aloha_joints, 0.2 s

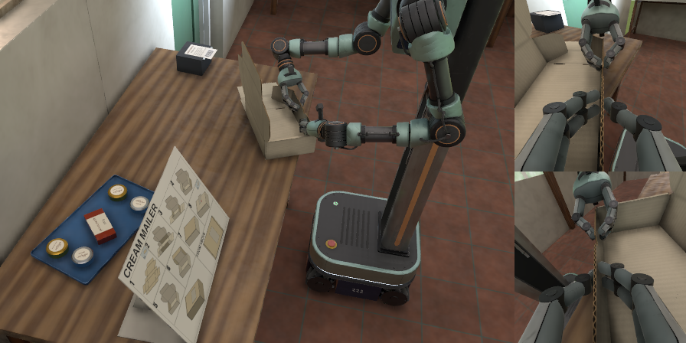R joints 11 -6 68 48 -108 -15, 368 -12 839, -43 75 -50, 89 43 -12, 0, tips 0 -9 144, 12 4 146, -12 7 146. L joints -32 6 109 68 -58 0, 320 84 842, 40 -77 -50, -90 -44 -4, 2, tips 0 11 146, 12 -8 147, -12 -7 147. Torso joints 797. Base. Camera 292 1480 1944, 10 -71 -70, -98 -19 5
[-0.562, 0.103, 1.906, 1.178, -1.011, 0.005, 0.02, 0.000, 0.011, 0.146, 0.012, -0.008, 0.147, -0.012, -0.007, 0.147, 0.201, -0.106, 1.193, 0.838, -1.883, -0.267, 0.00, 0.000, -0.009, 0.144, 0.012, 0.004, 0.146, -0.012, 0.007, 0.146, 0.797, 0.000, 0.000, 0.000]

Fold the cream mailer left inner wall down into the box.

[-0.561, 0.103, 1.906, 1.178, -1.011, 0.006, 0.00, 0.000, -0.005, 0.138, 0.012, 0.002, 0.142, -0.012, 0.004, 0.141, 0.199, -0.105, 1.187, 0.834, -1.877, -0.273, 0.00, 0.000, 0.016, 0.130, 0.012, -0.013, 0.138, -0.012, -0.011, 0.138, 0.797, 0.000, 0.000, 0.000]
